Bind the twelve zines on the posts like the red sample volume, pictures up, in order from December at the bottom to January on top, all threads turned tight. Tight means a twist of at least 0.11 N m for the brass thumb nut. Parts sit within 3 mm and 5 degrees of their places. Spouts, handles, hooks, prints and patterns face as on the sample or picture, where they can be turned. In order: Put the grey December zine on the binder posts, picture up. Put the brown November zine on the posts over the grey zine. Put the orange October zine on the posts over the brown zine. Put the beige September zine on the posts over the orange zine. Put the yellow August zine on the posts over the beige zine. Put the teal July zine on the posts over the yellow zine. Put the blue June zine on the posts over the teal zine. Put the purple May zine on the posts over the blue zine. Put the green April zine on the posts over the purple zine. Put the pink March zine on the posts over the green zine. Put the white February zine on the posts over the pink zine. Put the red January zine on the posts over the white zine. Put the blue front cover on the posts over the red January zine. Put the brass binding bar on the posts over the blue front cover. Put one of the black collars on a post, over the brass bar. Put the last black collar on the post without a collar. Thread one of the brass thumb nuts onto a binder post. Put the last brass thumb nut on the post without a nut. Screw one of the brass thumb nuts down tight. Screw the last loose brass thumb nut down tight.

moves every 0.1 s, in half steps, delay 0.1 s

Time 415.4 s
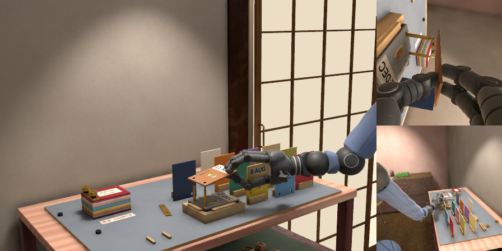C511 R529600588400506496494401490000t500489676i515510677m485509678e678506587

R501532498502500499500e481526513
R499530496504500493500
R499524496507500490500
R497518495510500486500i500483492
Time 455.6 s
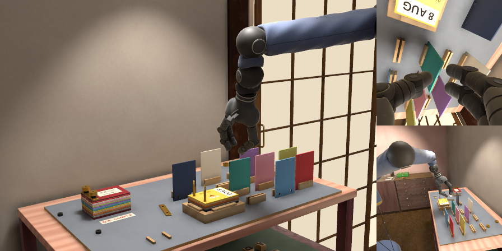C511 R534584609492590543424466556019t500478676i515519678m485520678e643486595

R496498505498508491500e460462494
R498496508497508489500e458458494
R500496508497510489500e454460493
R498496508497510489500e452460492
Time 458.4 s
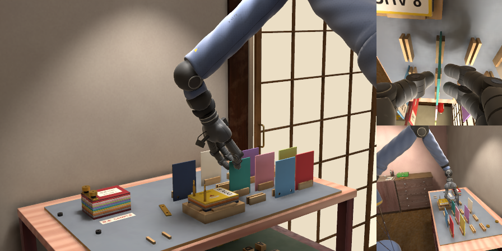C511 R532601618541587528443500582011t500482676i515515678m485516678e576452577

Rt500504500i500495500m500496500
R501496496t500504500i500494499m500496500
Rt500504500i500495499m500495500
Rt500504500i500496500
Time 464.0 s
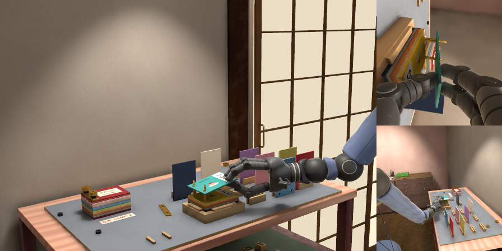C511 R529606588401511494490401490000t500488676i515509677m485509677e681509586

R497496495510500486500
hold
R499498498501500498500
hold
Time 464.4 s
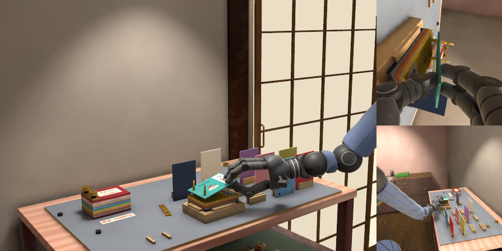C511 R529606587402517495484402486000t500488676i515509677m485509677e682506585

hold
R499500498t500513495i500490496m500490496
R501502498t500502499i500498499m500498499
Rt500499500i500501500m500501500
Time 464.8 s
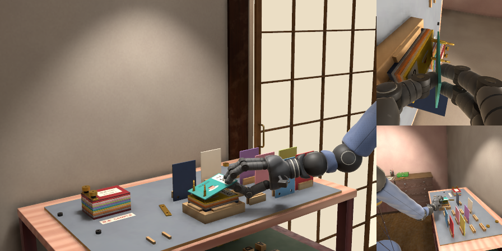C511 R529607587402517495484402486000t500488676i515509678m485509677e682506585

Rt500498500i500502500m500502500
R502498501501502498500t500497500i500503500m500503500
R507500504501504496500t500497500i500503500m500504500
R512502508500506494500t500497500i500503500
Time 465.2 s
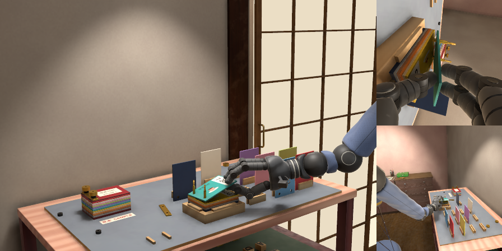C511 R529607588402519496482403486006t500484676i515512678m485512677e682505584

R516504511500508494500
R517504511500510494500
R517504511500510494500
R512504508500508494500
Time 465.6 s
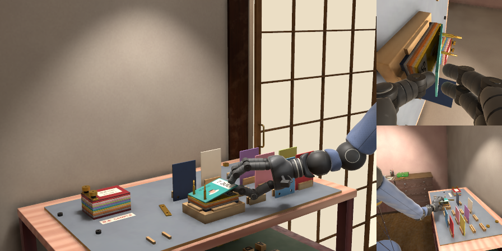C511 R533609591403523502477403488010t500482676i515514678m485514678e684502583

R510508507502506494500
R509514505502506494500
R511518505499506496500t500497500i500504500m500504500
R518502497499504496500t500495500i500505500
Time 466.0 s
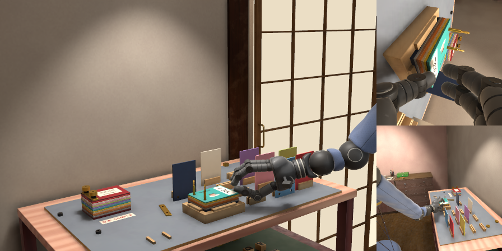C511 R535612592404527506473404489010t500483676i515515678m485515678e684502582

R524474490499504496500t500497500m500504500
R524440490498512487500t500499500
R516418494494520477500
R513410500494524471500
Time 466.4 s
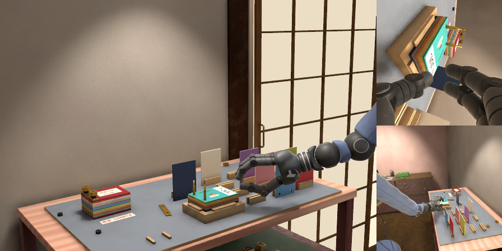C511 R539603592408535514463407494017t500479676i515519678m485519678e692490574

R512414503494526471500
R512426508494526471500
R514440510492526471500
R517458513492526471500
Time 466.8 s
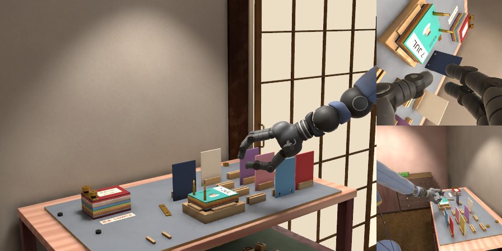C511 R543588594421555528445417507018t500479676i515519678m485519678e693467563

R518472516495526469500
R520484516495526469500
R523490519492528471500
R523494519492528471500
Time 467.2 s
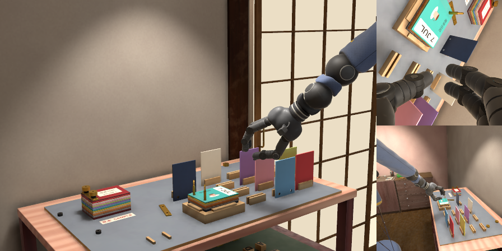C511 R548584598441571538431431523018t500479676i515519678m485519678e681448559

R525496520495528469500
R525498520495526469500e412450509
R523498519492526471500e435486522
R525498520492528471500e453516540
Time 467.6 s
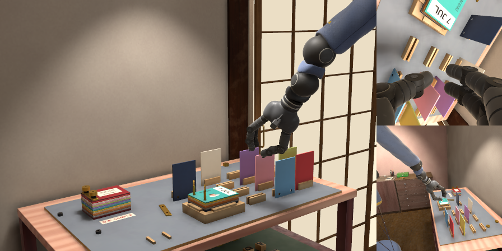C511 R554584603465583543424448540018t500479676i515519678m485519678e664437559

R527498523493528469500e440514541
R525496522493528469500
R523498519493528469500
R523498519495528469500e418510538
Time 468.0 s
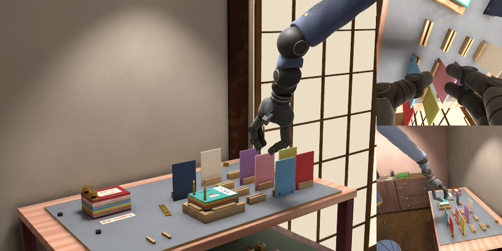C511 R560584608493590543425467557018t500479676i515519678m485519678e649436564

R525498520495526469500e428526545
R529502523493526469500e418518538
R529504523493528469500
R524514518494528471500
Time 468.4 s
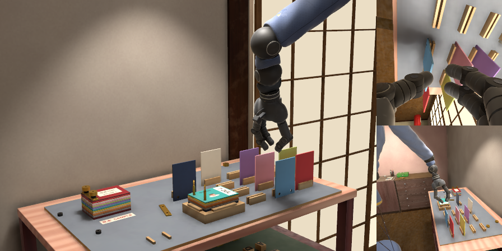C511 R566584613520591537432486572018t500479676i515519678m485519678e633438571

R520526516494524471500
R517532511494520477500e398518522
R510530507496514484500e417514513
R506516502
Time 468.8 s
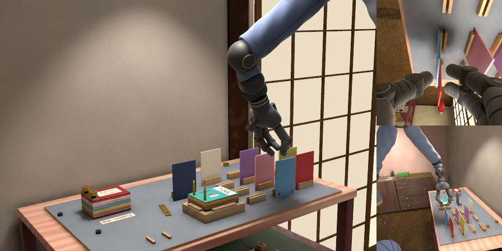C511 R569590616540587529443499582018t500479676i515519678m485519678e614440575

R504504499501502498500
hold
hold
R501508496
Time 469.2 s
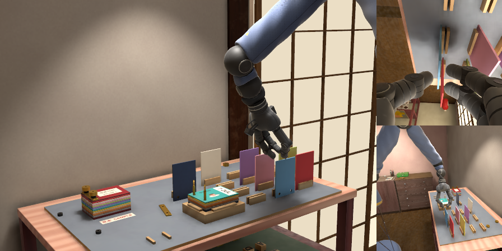C511 R570591616541587529444500583018t500479676i515519678m485519678e612441575

R501522496
R502534499
R504538499t500503500i500496500m500497500
R503532497500500500500t500504500i500495500m500496500
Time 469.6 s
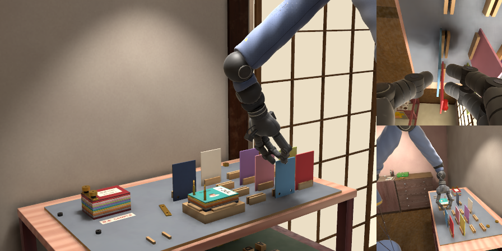C511 R570598616541587528443500582017t500480676i515519678m485519678e610446579

R503524497t500504500i500495500
Rt500504500i500495500m500496500
R503502497t500504500i500495500m500496500
Rt500504500i500495500m500496500
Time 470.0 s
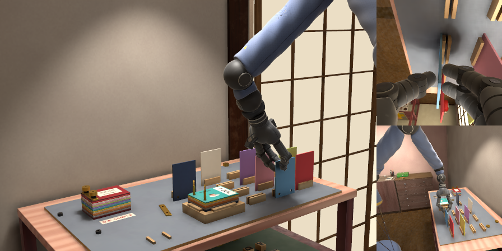C511 R570601616541586529443500582006t500485676i515513678m485514678e610448580

Rt500504500i500495500m500496500
Rt500501501i500499500m500496501
R501494498t500499500m500496500
R501480498t500505498i500495498m500498499
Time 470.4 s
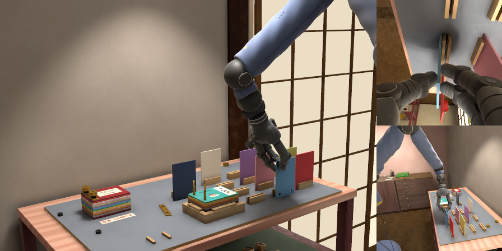C511 R570601616541586528443500582003t500486677i515511679m485510679e610448580

R501462498t500514493i500488495m500492495e506480487
R503438497501496504500t500522489i500483492m500487493e526462474
R503420497502492509500t500522489i500483492m500484492e547446460
R504412495504488516500e565434444
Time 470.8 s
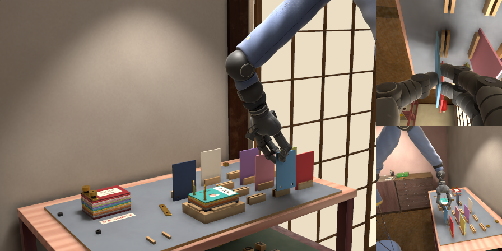C511 R570590616538588530441498581000t500489676i515509678m485510677e616439574

R504414495504486520500i500483492e580440442
R503418497504484520500e597456448
R499426496504482522500e609474455
R498432493505482525500e615486457
